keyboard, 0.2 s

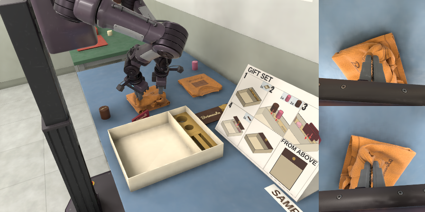R -157 636 1091, 0 94 34, -76 -22 62, 4. L -52 638 1137, -12 95 30, -6 29 -95, 2. Base. Camera 706, -5 54 84, 100 9 0

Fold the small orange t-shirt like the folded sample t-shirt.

R> a4 r12 w7 k1 x1 L> a2 r14 w6 k1 l1 x2
